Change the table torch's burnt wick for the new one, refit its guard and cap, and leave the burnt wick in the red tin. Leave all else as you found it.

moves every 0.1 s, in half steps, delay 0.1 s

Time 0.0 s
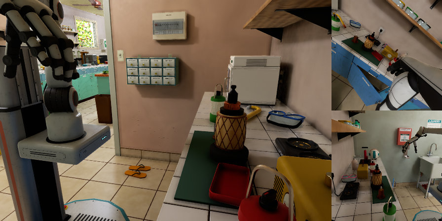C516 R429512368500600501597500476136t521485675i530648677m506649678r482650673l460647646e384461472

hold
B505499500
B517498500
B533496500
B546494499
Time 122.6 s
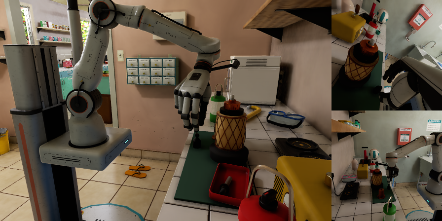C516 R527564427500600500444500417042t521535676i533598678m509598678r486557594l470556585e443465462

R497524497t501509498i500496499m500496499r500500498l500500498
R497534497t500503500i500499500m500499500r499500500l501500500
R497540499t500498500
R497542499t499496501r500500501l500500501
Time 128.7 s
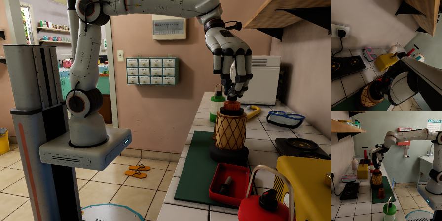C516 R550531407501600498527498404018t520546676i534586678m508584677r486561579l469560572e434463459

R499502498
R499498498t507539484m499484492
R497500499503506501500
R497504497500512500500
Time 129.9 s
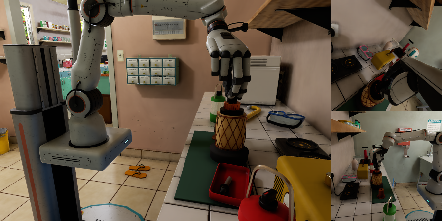C516 R550532407501600498514498401018t521546676i533587678m508584677r486561579l469560572e438464459

R497512499
R497518499
R497524499
R497530499
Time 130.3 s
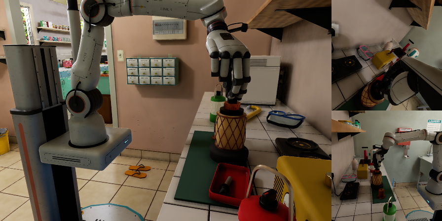C516 R550533407501600498514498401018t521546676i533587678m508584677r486561579l469560572e437464459

R497536499t505539484i497479492m499483492
R497542499
R499546498
R499546498
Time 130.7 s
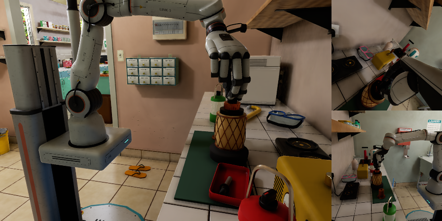C516 R550533407502600497514497401017t521546676i534586678m508583677r486561579l469560572e437464459

hold
R497546499
hold
R497544499
R497538499
R497528499
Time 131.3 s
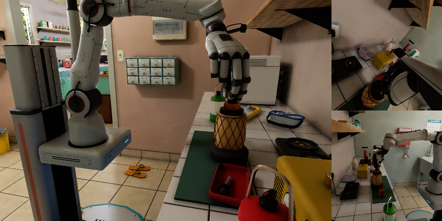C516 R550533407503600497514497401017t520546676i534586678m507583676r486561579l469560572e437464459

R497518499
R497508499
R497500499
R497492499
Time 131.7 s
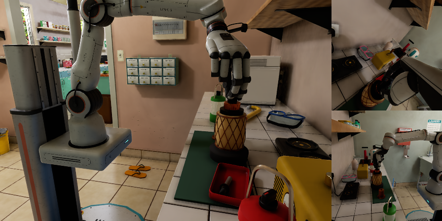C516 R550533407502600498514498401017t520546676i534586678m507583677r486561579l469560572e437464459

R497492499
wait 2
R497496499500500500500t503520494i498489497m500491496
R497498499t500501500i500499500m500499500
Rt500499500i500501500m500501500
Rt500499500i500502500m500502500
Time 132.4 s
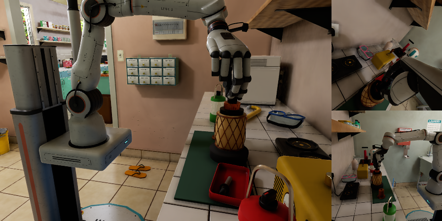C516 R550532407501600498514498401019t520545676i534587678m507584678r486561579l469560572e438464459

Rt500499499i500502499m500502499
Rt500499499i500502499m500502499
Rt501493500i500507500m500508500r500498505l501497503
Rt501494501m501508501l500498504
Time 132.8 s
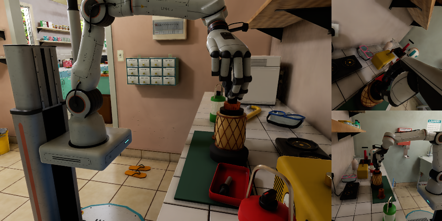C516 R550532407501600498514498401024t520543676i534590678m507587677r486561579l469560572e438464459

Rt501496501m501506501r500498509l501497508
R497498499t501498500i500502500m501504500r500498507l500499505
R496486500t500494500i500506500m501508500r500500505
R496470500t500489500i500511500m501512500r500500503l501500502
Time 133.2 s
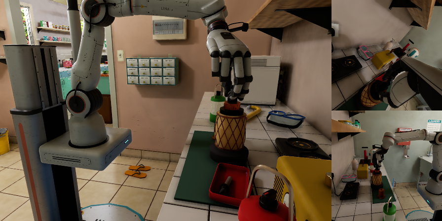C516 R550532407500600498514498401038t521537677i534596678m508595678r486558589l469556580e438464459

R498450501r500500503l501500502
R496438501m500505500l501500502
R488436502r500499502l500500503
R475440508
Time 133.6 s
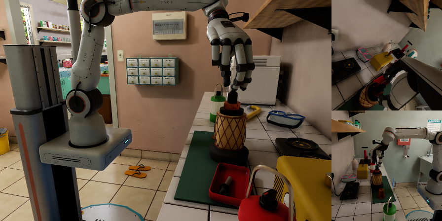C516 R550522407501600498513498401059t521526677i534607678m509607678r486558592l470556582e437464459

R449446518
R427452526
R417458530
R422466530
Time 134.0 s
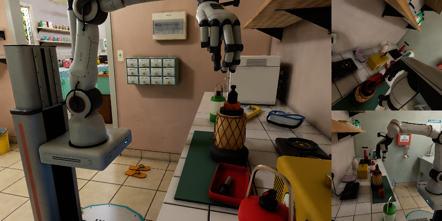C516 R540511411501600498514498401060t521526677i534607678m509607678r486557594l469556584e428462461

R440476523
R465486514
R483496507
hold
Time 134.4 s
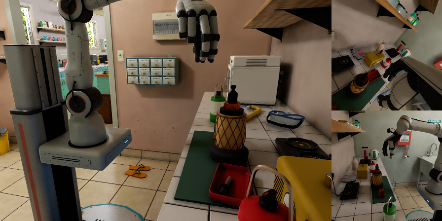C516 R527505416502600498514498401060t521526677i534607678m509607678r486557594l469556584e415461463

hold
hold
hold
R497498499
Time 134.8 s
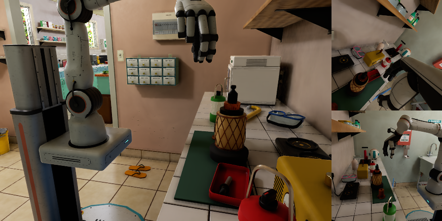C516 R527505416501600498514498401060t521526677i534607678m509607678r486557594l469556584e415461463

hold
hold
hold
hold
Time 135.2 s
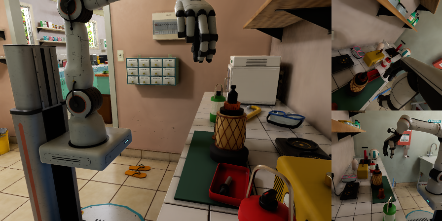C516 R526505416501600498514498401060t521526677i534607678m509607678r486557594l469556584e415461463

hold
hold
hold
hold
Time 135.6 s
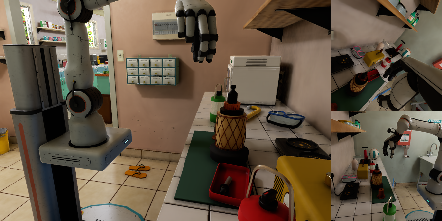C516 R526505416501600498514498401060t521526677i534607678m509607678r486557594l469556584e415461463

done
